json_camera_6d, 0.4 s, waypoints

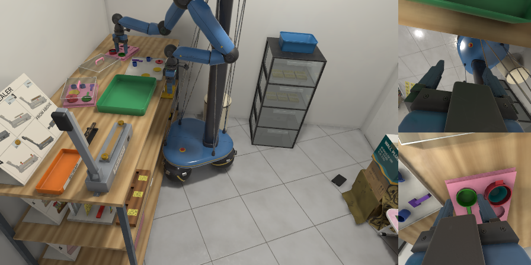R -561 -592 1949, -6 76 64, -94 -26 23, 60. L -166 -272 1605, -5 76 65, 10 -64 76, 94. Base. Camera 890, 6 -76 -65
{"right": {"position": [-0.561, -0.592, 1.949], "rotation": [-0.340, 0.590, -0.732, -0.939, -0.262, 0.225], "gripper": 0.060}, "left": {"position": [-0.166, -0.272, 1.605], "rotation": [-0.994, -0.104, 0.039, 0.097, -0.639, 0.763], "gripper": 0.094}, "base": [0.000, 0.000, 0.000]}

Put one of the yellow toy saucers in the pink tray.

{"right": {"position": [-0.434, -0.541, 1.881], "rotation": [-0.340, 0.594, -0.729, -0.938, -0.264, 0.223], "gripper": 0.069}, "left": {"position": [-0.166, -0.272, 1.605], "rotation": [-0.994, -0.105, 0.039, 0.097, -0.639, 0.763], "gripper": 0.094}, "base": [0.000, 0.000, 0.000]}
